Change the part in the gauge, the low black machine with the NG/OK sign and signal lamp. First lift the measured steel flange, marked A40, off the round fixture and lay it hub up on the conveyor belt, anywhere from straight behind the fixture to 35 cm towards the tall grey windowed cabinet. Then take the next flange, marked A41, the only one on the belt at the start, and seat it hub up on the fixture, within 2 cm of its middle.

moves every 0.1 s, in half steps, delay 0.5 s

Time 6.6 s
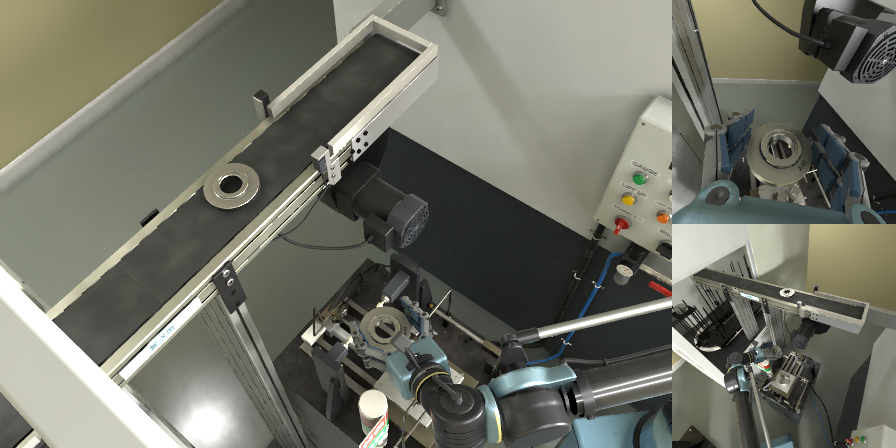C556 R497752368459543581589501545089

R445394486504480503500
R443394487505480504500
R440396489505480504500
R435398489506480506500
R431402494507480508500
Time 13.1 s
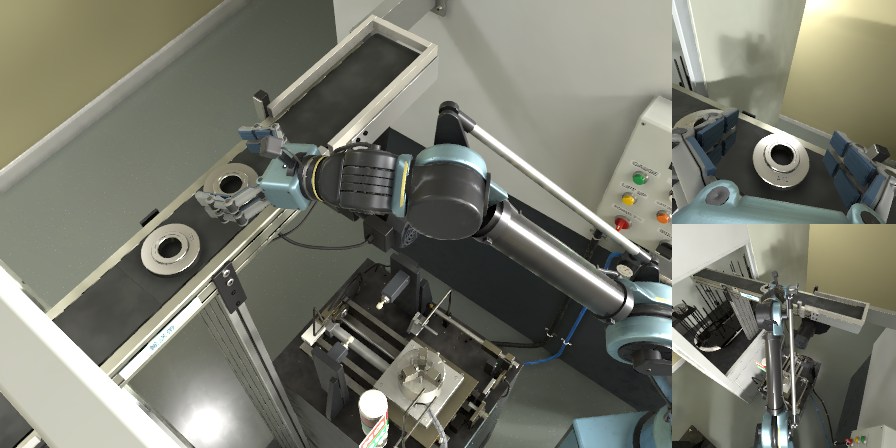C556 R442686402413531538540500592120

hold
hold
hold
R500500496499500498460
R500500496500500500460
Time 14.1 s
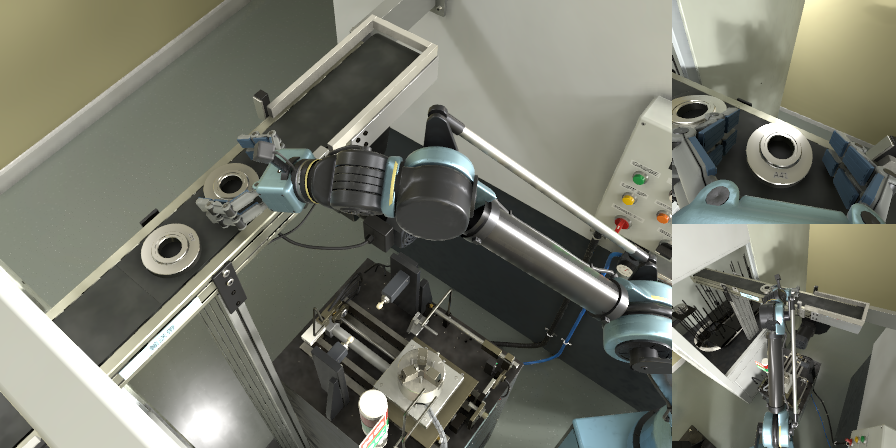C556 R440693405415537538540500591113

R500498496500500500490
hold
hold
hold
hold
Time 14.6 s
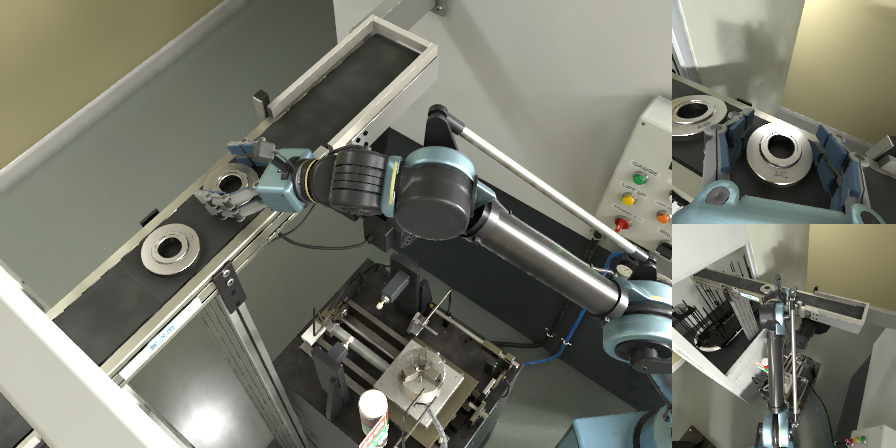C556 R440693405415537538540500591089

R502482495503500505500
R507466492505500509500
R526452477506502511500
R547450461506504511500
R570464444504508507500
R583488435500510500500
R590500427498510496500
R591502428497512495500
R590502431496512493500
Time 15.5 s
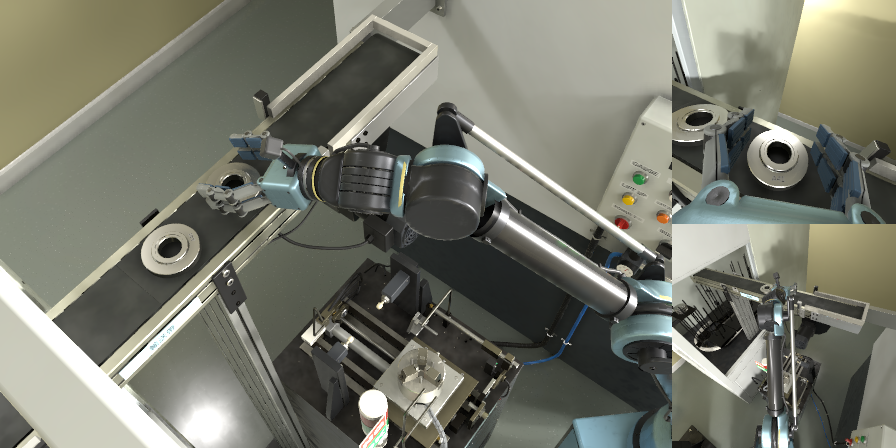C556 R444686403413531539541500591090

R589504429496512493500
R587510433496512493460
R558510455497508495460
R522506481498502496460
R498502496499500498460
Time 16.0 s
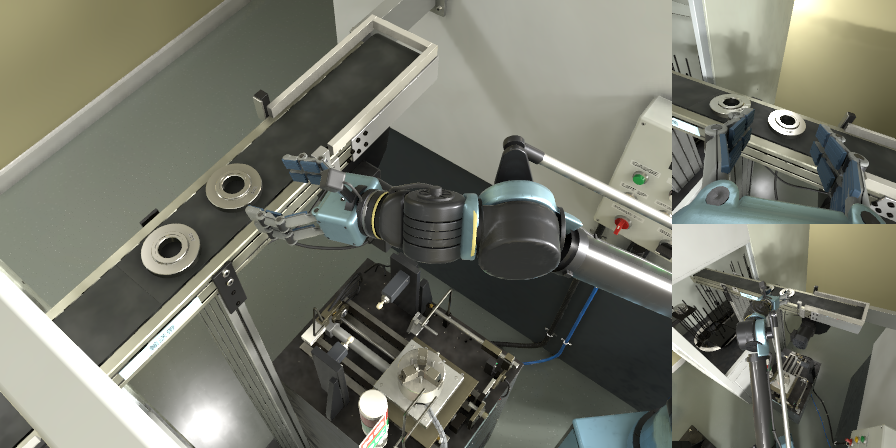C556 R463684389416529546548500588089

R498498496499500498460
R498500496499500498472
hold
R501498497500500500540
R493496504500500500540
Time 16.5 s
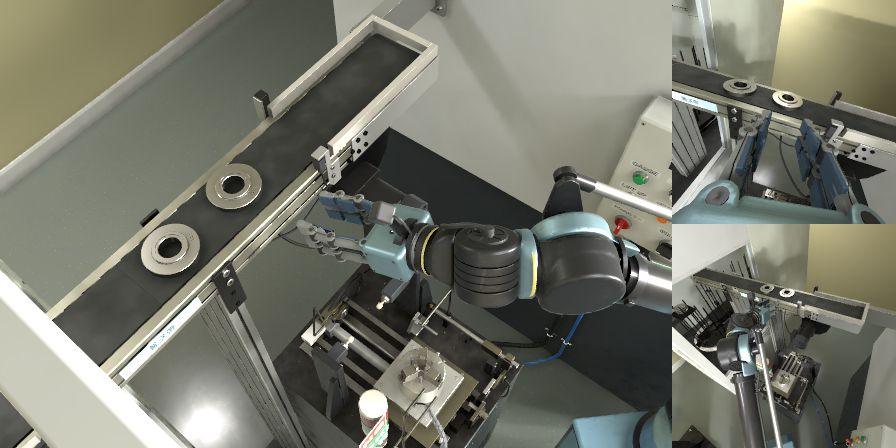C556 R480685377421533551554500584035

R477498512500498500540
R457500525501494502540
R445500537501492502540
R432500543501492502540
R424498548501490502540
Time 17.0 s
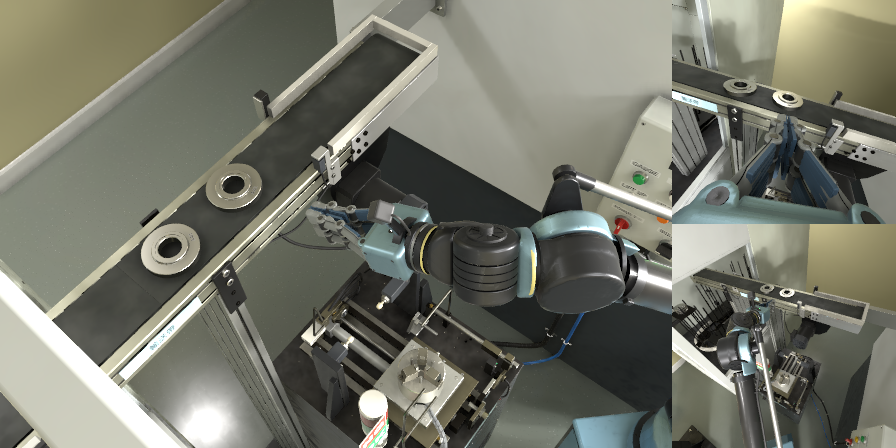C556 R480685377421534551555500584001

R421500552501490502528
R420500554501490502500
R425498550503490501500
R431498544503490501500
R445498532
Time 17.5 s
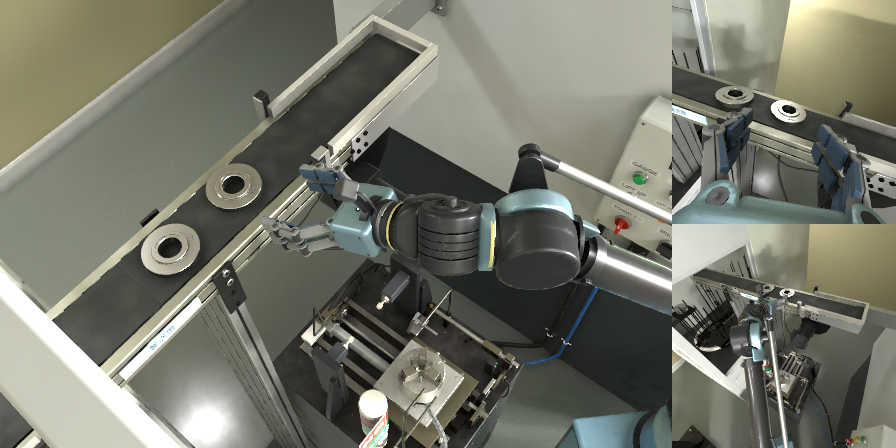C556 R467685386418533547550500587097

R459500525501496502500
R478500510
R492498502501498502500
hold
hold
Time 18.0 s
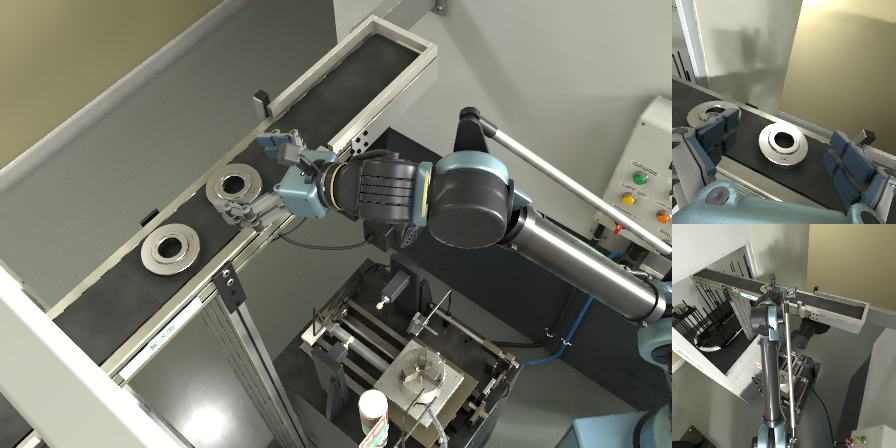C556 R448685400414533539542500591120

R499500494
hold
R498502496
R495512498498500496500
R492522502497500495500
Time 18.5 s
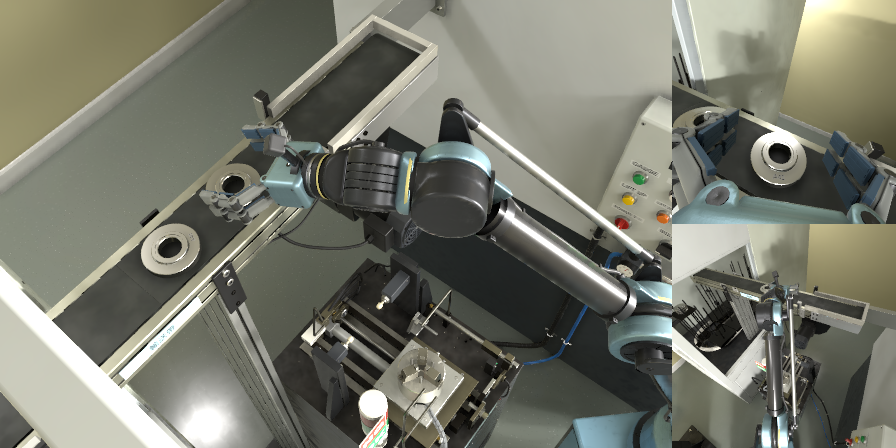C556 R444685402413532538540500592120

R490528503496500493500
R492528502496502493500
R491524500
R495514498498500496500
R499506498
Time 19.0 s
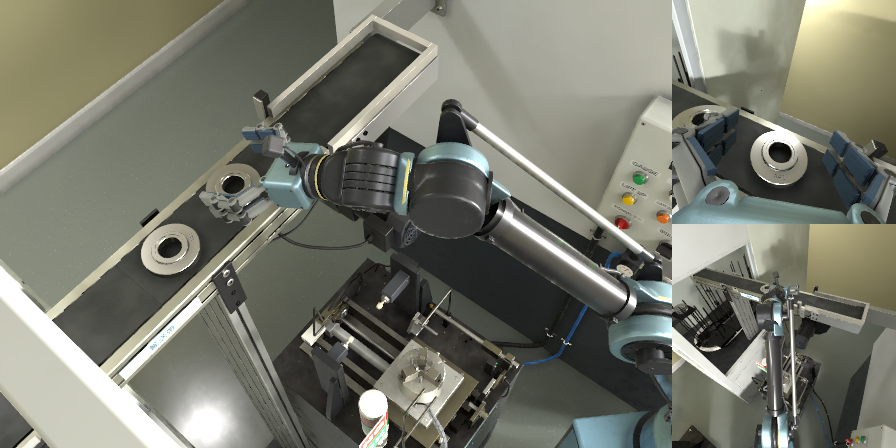C556 R443687403414533538540500592120

hold
hold
R500498496502500499460
R500498496502500499460
R500498496500500500460
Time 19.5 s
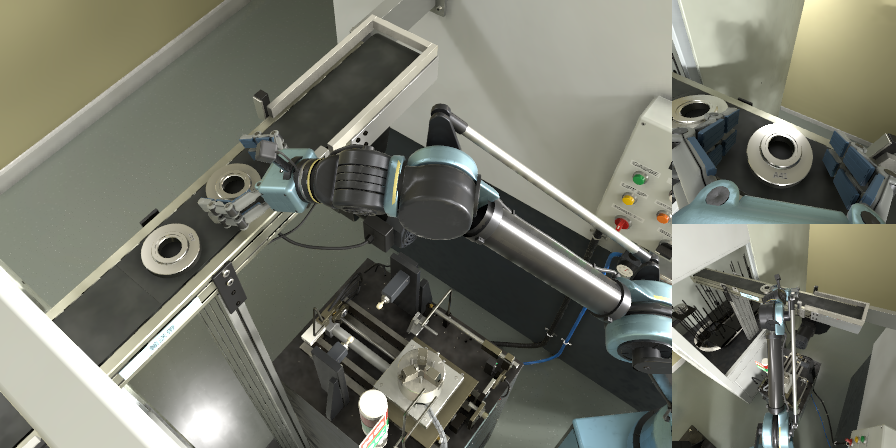C556 R441693404415538537540501591120

R500498496500500500460
R500498496500500500490
R500498496500500500490
R500498496500500500490
hold
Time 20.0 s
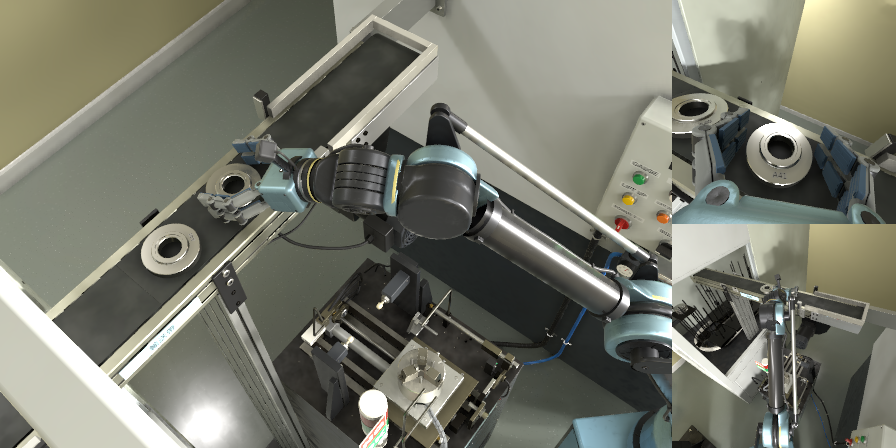C556 R441693405415538537540500592091

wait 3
R502484495502500504500
R506466490503502510500
R524452478505502513500
R545450462507504512500
R570464444504508507500
R584482432500510500500
R591494428498510496500
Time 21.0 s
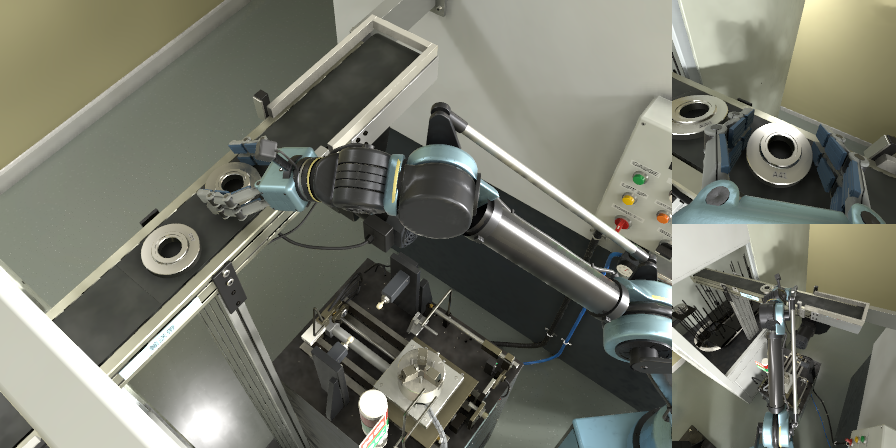C556 R442692405415536538540500591089

R591498428497510495500
R591500428496512493500
R591502428496512493500
R590510431496512493500
R589522434497514495500
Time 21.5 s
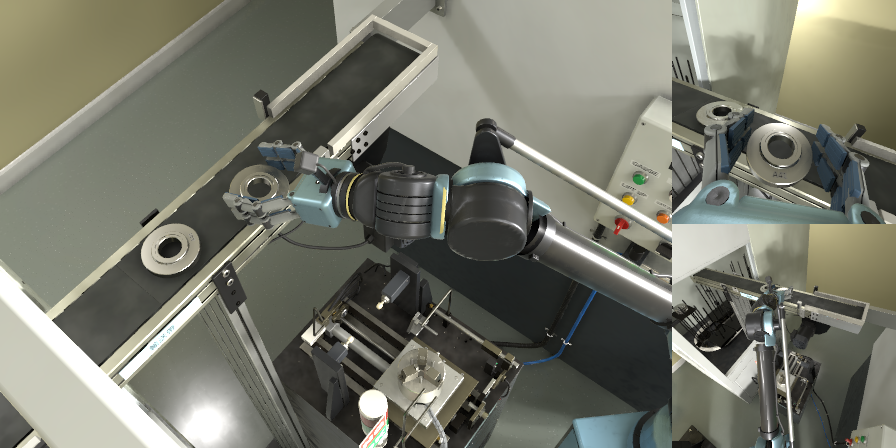C556 R457684393415529544546500589089

R583542444497516495500
R576562452494518494500
R565580465494522494500
R556590474497522495500
R548598483497522495500
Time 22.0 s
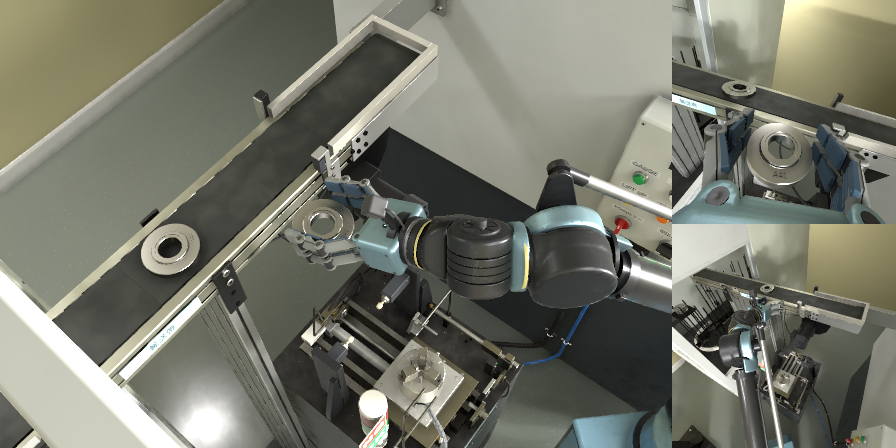C556 R480685377421534552555500584089

R542602489495522496500
R533606494495524496500
R529608498497524495500
R525610500498522496500
R522608504498522496500
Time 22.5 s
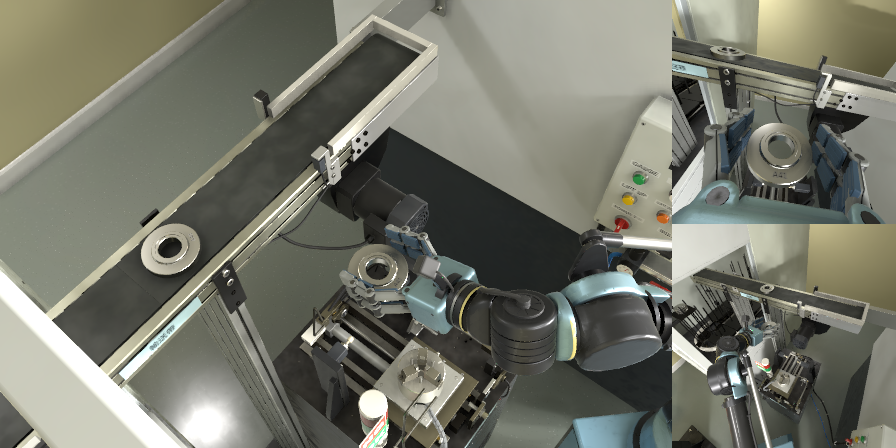C556 R498704368432536564569501573089

R521608505496522497500
R519608506496522497500
R517608507496522497500
R517608507498522496500
R518608504498522496500
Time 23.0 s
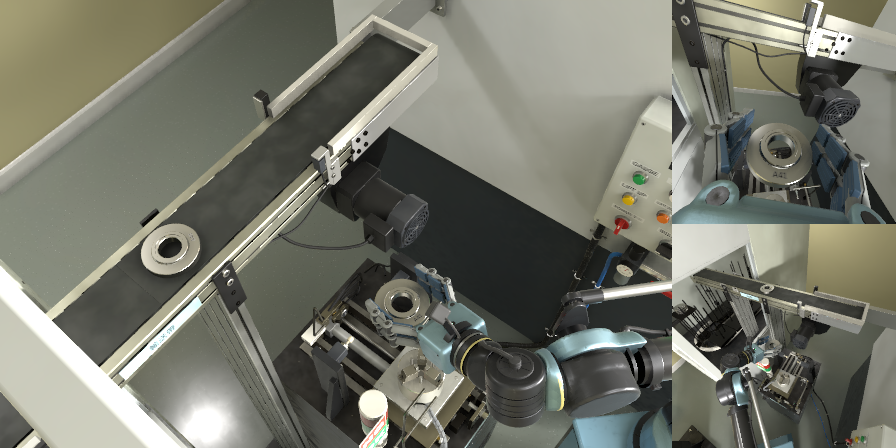C556 R507732368446538575582501558089

R518608504496520497500
R516610505496520497500
R514610506496518497500
R514608504496516497500
R513606502497514499500
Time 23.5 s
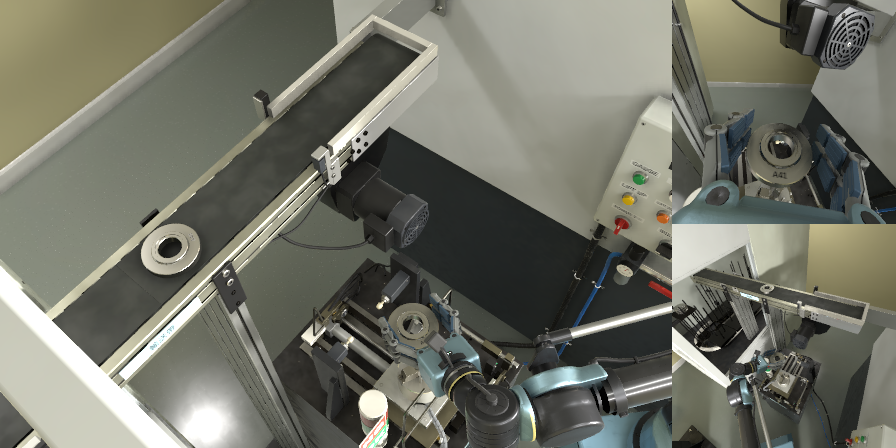C556 R511758370460539583590501543089

R509598500499510498500
R504586498
R501564497497502499500
R501542497
R501518497
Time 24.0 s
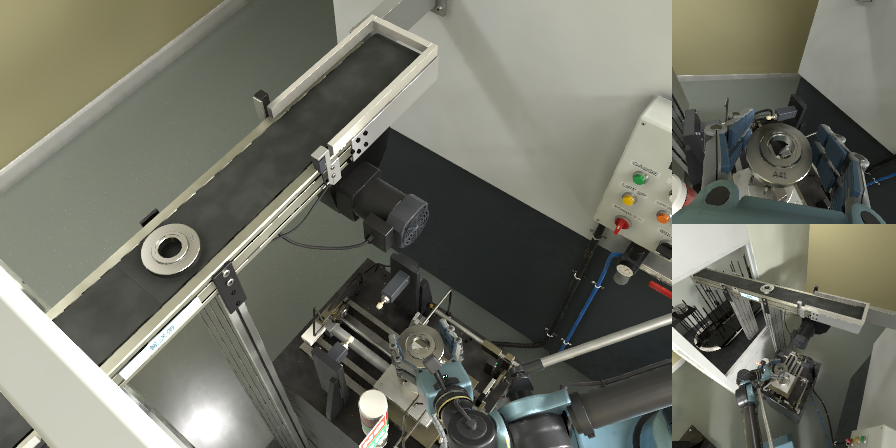C556 R516790373476541588597501526089

hold
R500496496
hold
R501498497
R501504497
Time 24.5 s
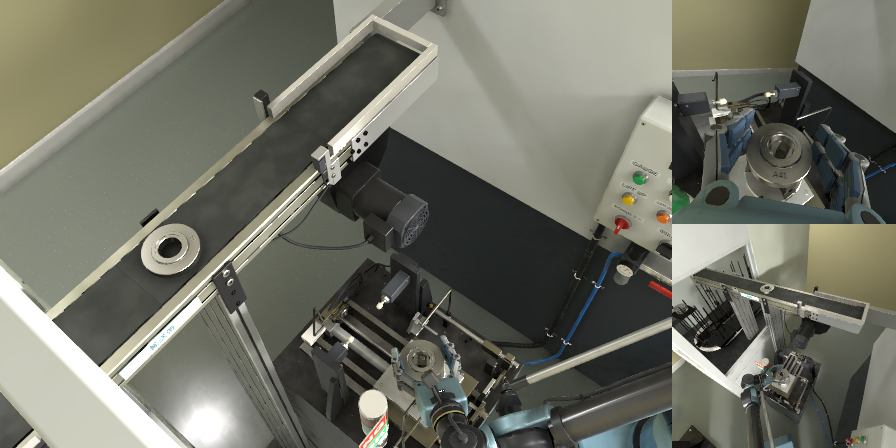C556 R517808373479541589597500523089

R501512497
R501514497
R502512499
R501510497
R501510497
hold
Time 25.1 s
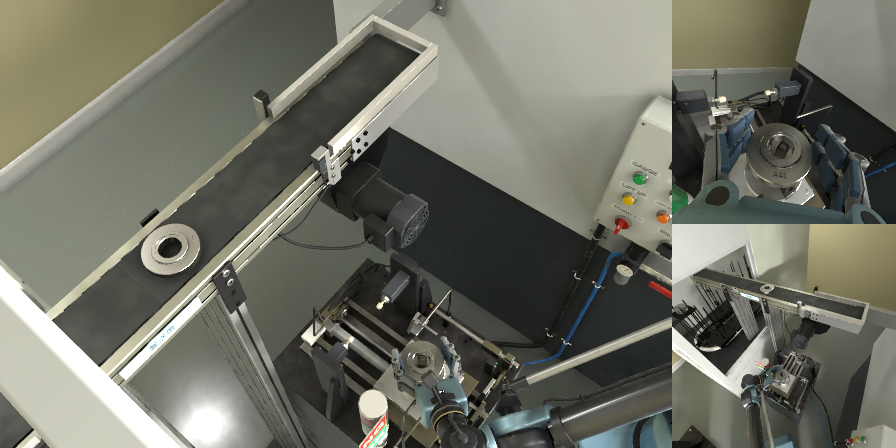C556 R517809373479541589597500523089

hold
hold
R501500497500500500531
hold
hold
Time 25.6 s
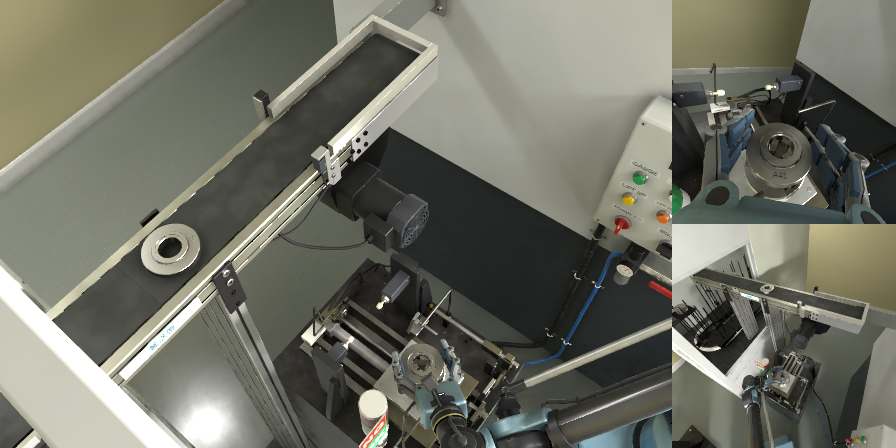C556 R517813373479541589597500523089

hold
hold
hold
R501490497
R503472496
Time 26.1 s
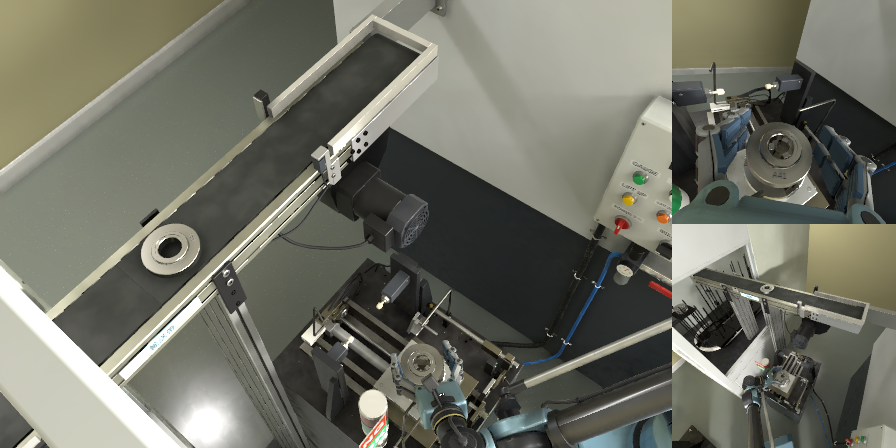C556 R517813373479541589597500523106

R510448490496500497500
R521428484489498497500
R535422477481494494500
R546426471474492494500
R550436466470492491500
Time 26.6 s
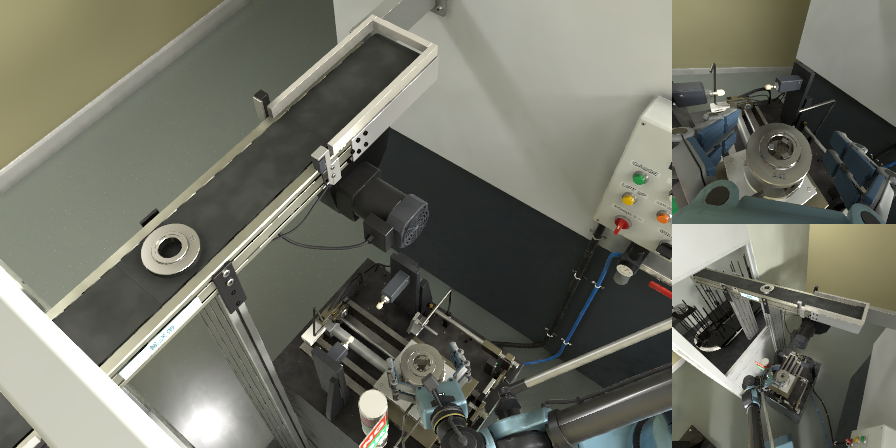C556 R517812373479541589597500523120

R548444467468492492500
R540454474474492494500
R532464480481494494500
R517478486489498497500
R507490492495500498500
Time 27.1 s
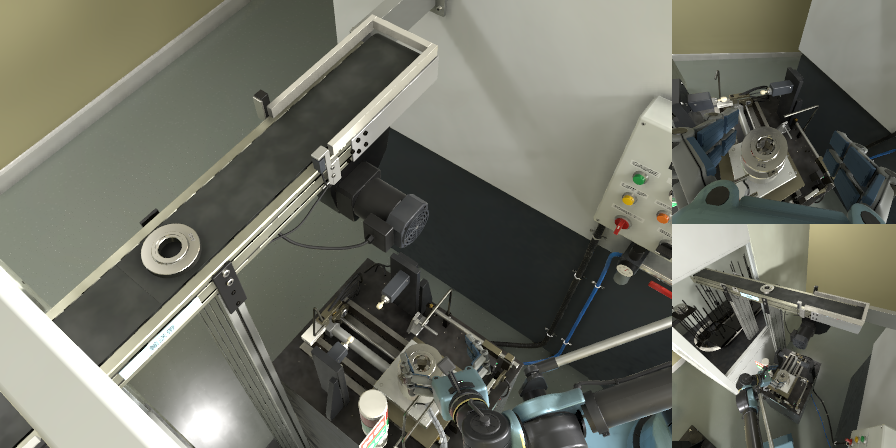C556 R525794368478556580596500526120

hold
hold
hold
hold
hold
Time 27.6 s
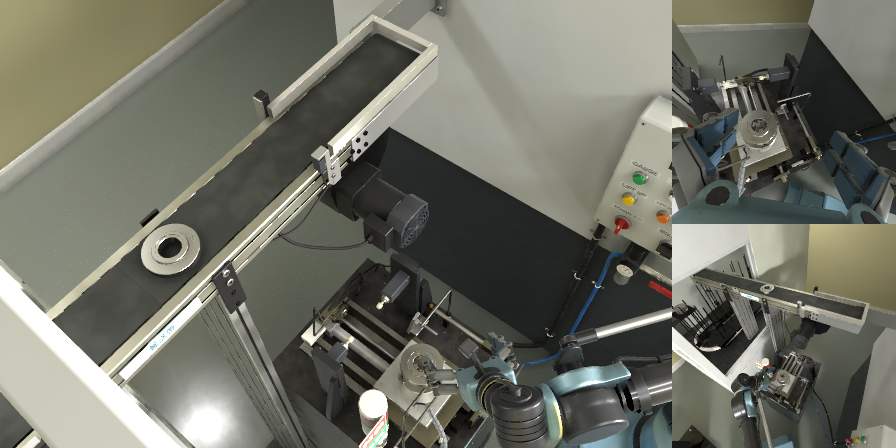C556 R534785363478570568595500531120

R499500498
hold
hold
hold
hold
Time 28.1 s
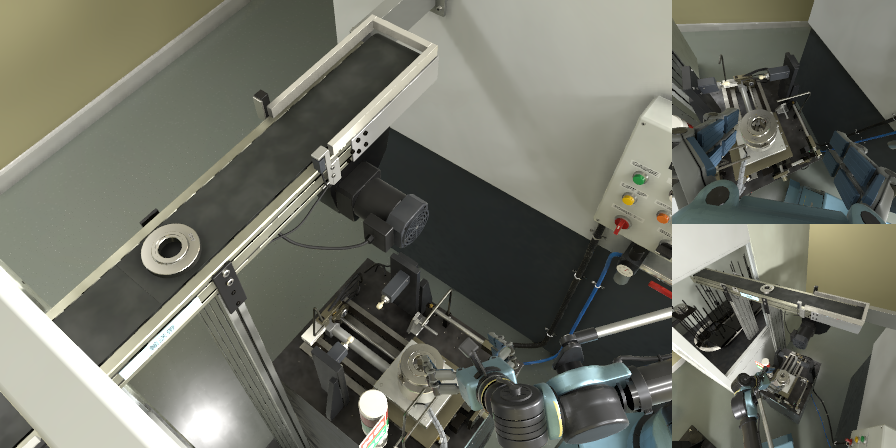C556 R534785363478571567595500531120

hold
hold
hold
hold
hold
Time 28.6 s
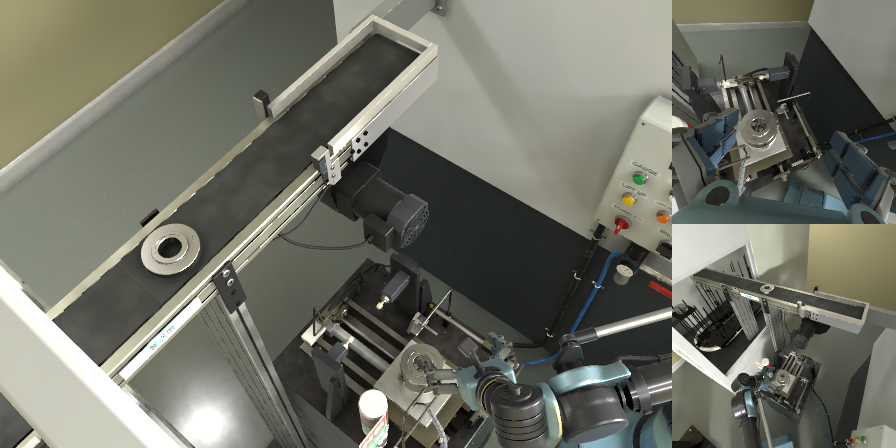C556 R534785363478571567595500531120

done
